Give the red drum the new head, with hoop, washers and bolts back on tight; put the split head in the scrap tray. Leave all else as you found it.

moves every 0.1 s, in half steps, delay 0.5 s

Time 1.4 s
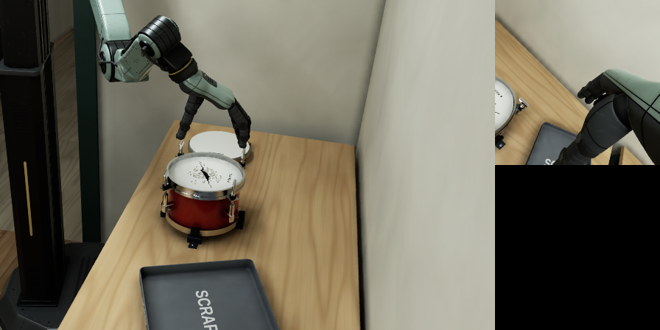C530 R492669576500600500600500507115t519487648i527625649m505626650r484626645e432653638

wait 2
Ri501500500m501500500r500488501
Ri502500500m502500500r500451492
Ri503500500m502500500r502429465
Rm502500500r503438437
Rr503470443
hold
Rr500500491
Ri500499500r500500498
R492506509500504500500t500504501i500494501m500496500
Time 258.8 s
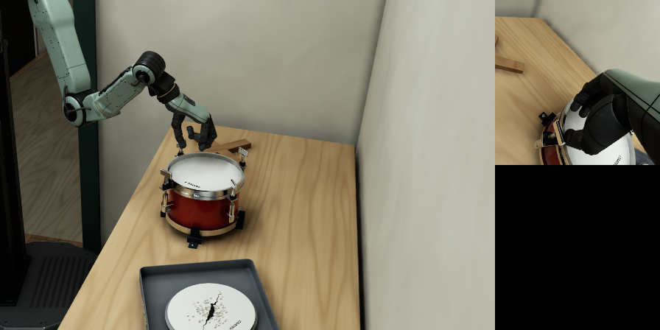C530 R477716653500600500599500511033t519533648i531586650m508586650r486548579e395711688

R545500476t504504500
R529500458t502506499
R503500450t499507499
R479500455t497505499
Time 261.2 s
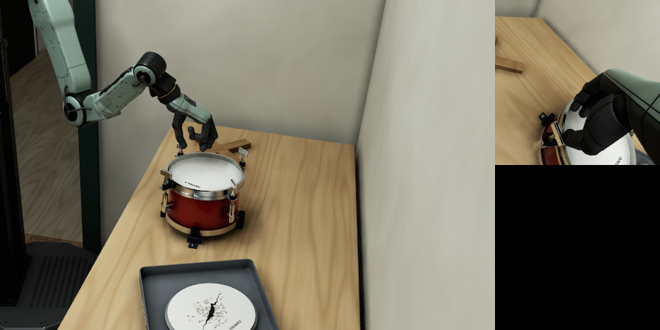C530 R478716653500600500599500511034t520533648i531586650m508586650r486548579e395711688

R545500482t504504500
R532500461t502506499
R507500452t500507499
R485500452t497505499
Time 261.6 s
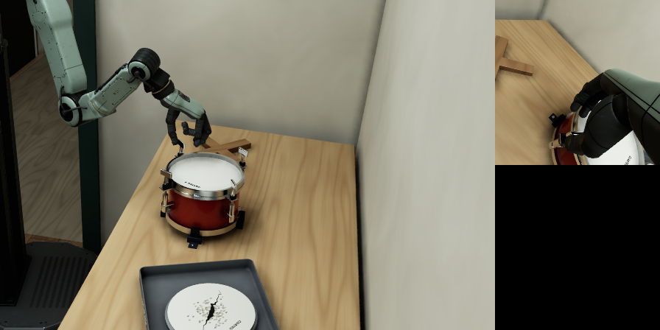C530 R475717662500600500599500511043t515523649i531586650m508586650r486548579e392713693

R467500465t496502500
R459500485t495499500
R460502504t496497501
R468502513t498495501
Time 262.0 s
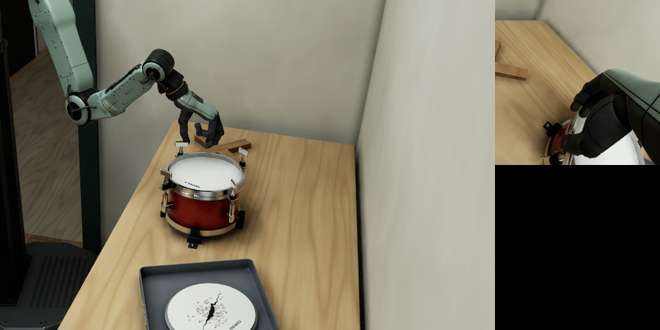C530 R484717659499600500599501511043t523523649i531586650m508586650r486548579e398710690

R479500522t499494501
R489500523t501494501
R495500520
R498500520t503496500
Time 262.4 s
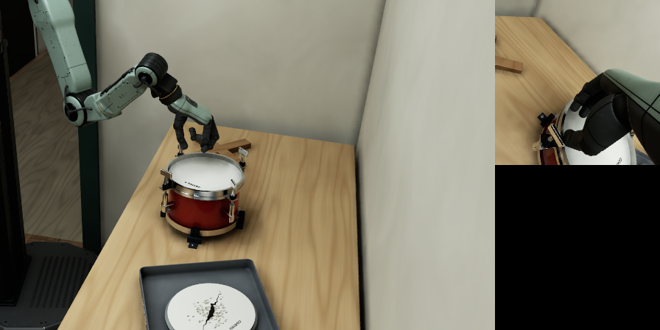C530 R479717652500600500599500511035t520532648i531586650m508586650r486548579e395711687

R506500520t504498500
R513500518t505500500
R519500518
R524500518t507505500
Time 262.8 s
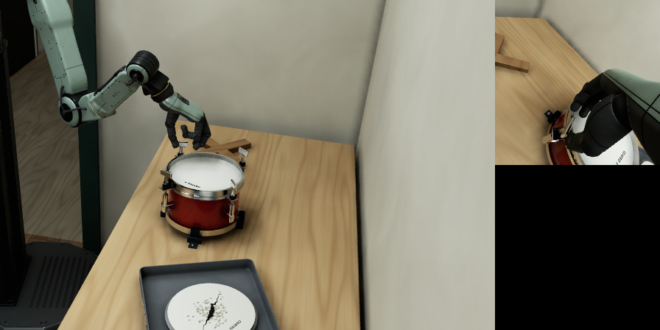C530 R474717656500600500599500511039t516527649i531586650m508586650r486548579e392713690

R527500518t509509500
R527500518t510514499
R524500515t512520499
R520500514t514526499
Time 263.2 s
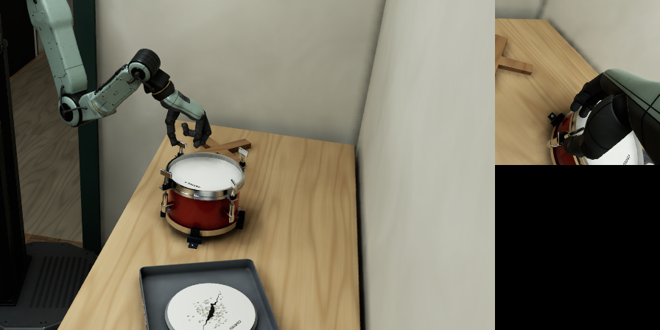C530 R475717660500600500599500511046t515521649i531586650m508586650r486548579e392713692

Rt515531498
R514500511t516535497
Rt517539496
Rt517542495
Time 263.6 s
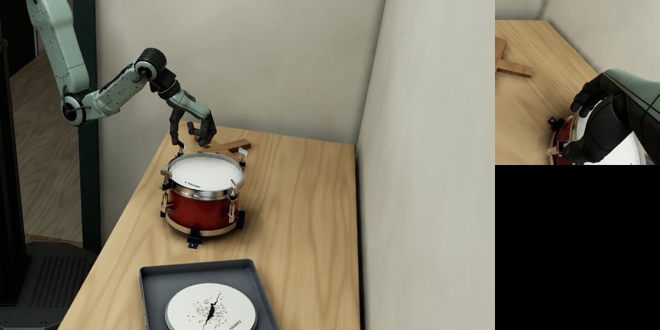C530 R478717662499600500599501511057t513509649i531586650m508586650r486548579e394712692

Rt518545493
Rt518547491
R514500511t519548490
R506500506t519548489
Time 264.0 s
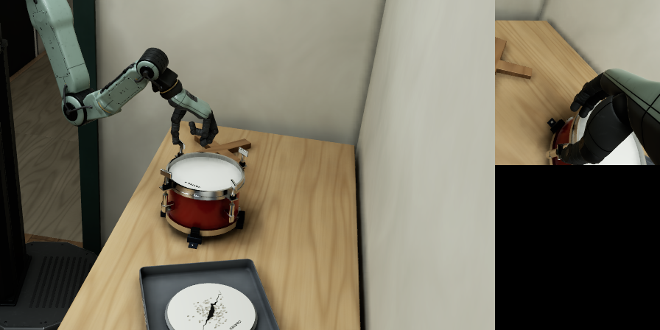C530 R479717662499600500599501511059t513507649i531586650m508586650r486548579e395712692

R496498502
R486496497t517543489
R484480496
R493452493
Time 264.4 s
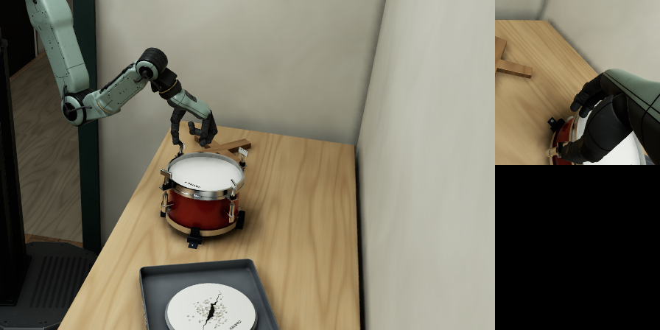C530 R479717662499600500599501511056t515510649i531586650m508586650r486548579e394712692

R498442473
R494468436t500504499
R487494407t489478508
R482500394t487472509
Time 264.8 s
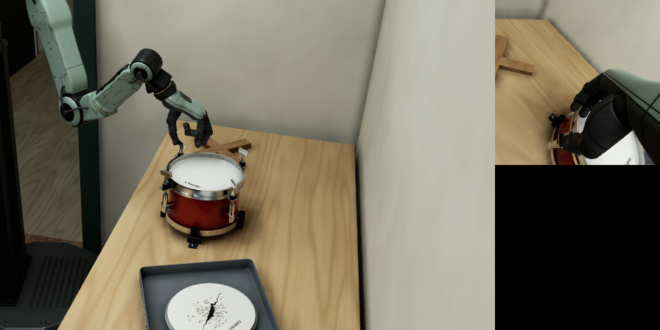C530 R475717660499600500599501512040t521527648i531586650m508586650r486548579e392713692

R483500396t490478505
R486500401t495489502
R486500404
R488500403
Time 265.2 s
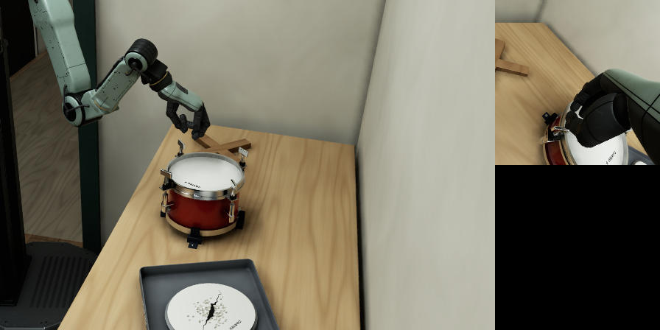C530 R473709653500600500599500511010t533556639i531586650m508586650r486548579e396710685

R488508414
R492518439
R496526469
R501530493
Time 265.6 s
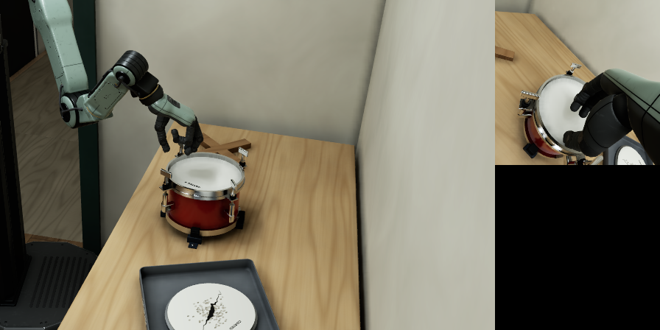C530 R469709630500600501599500511038t520528648i531586650m508586650r486548579e397705673

R503526503
R502514504
hold
hold
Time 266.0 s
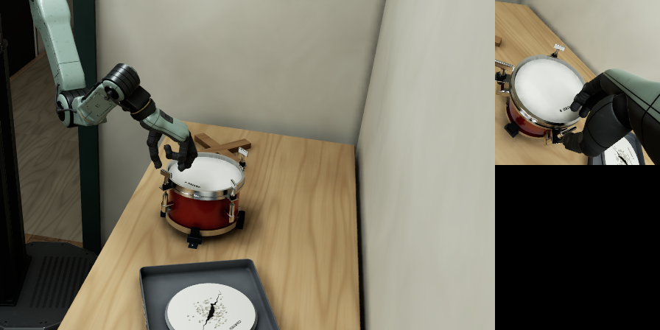C530 R467711612500600501599500511040t519527649i531586650m508586650r486548579e397700663

R502498524
R510500545
R526500542
R543500527
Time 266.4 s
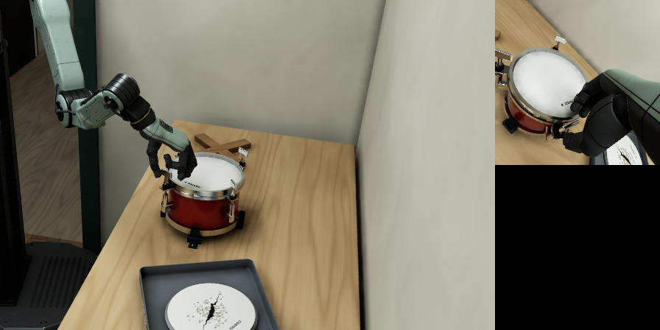C530 R467716611500600500599500511040t519527649i531586650m508586650r486548579e396701664

R550500500t503503500
R543500475
R523500458t501505499
R499500449t499504499
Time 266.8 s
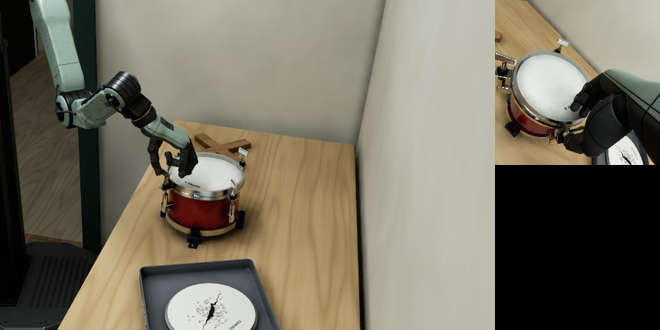C530 R468716615500600500599500511041t517525649i531586650m508586650r486548579e395703667

R474500458t497503499
R456500474t496500500
R450502500t496497500
R455502524t497495501
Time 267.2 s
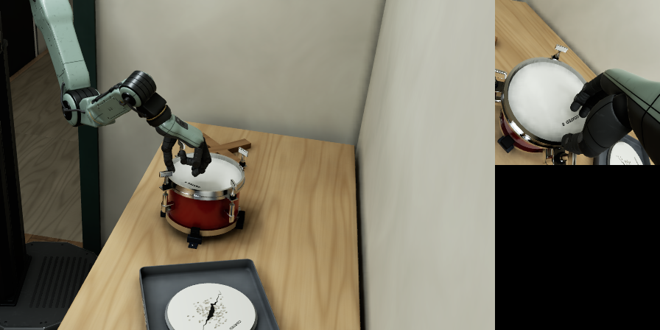C530 R477716616500600500599500511042t522524649i531586650m508586650r486548579e400700666

R476502543t499493501
R498502551t501494501
R522500543t503496501
R542500529t504499500
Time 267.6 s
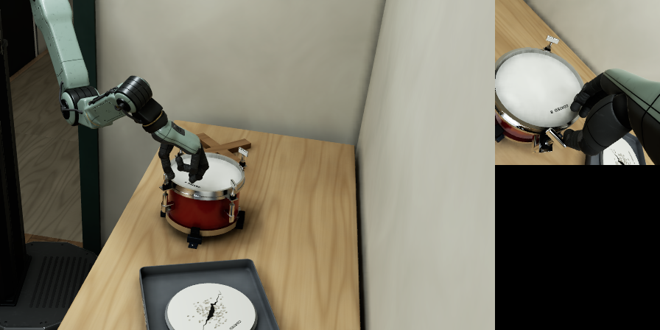C530 R473716608500600500599500511034t521532648i531586650m508586650r486548579e399698662

R548500502t504502500
R545500476t503504500
R526500458t501506500
R503500450t499507499
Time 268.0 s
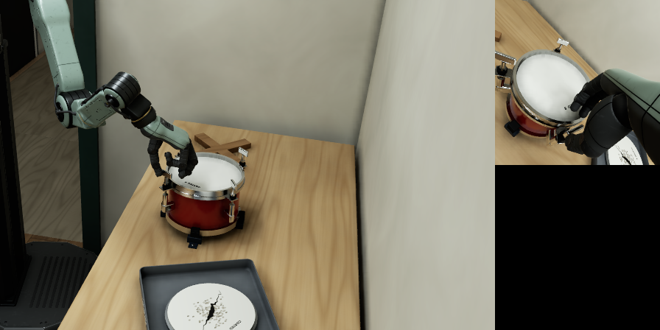C530 R467716615500600500599500511041t515525648i531586650m508586650r486548579e395703667

R478500457t497505499
R457500470t496501499
R449502496t496498500
R452502521t497496501
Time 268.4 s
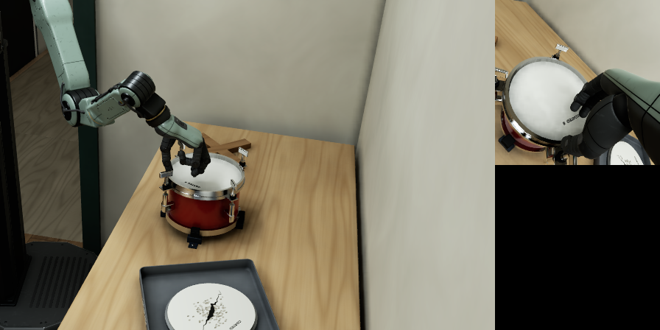C530 R476716616500600500599500511045t521521649i531586650m508586650r486548579e400700666

R471502542t498494501
R494502550t500494501
R521502545t502496501
R540500530t504499500
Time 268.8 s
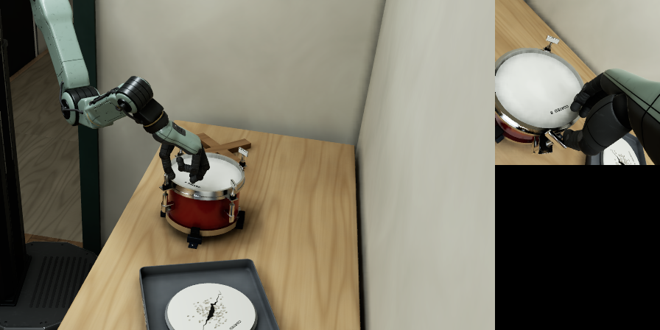C530 R474716608500600500599500511035t521532648i531586650m508586650r486548579e400698662

R548500505t505501500
R546500481t504504500
R529500458t502506500
R504500449t499507499
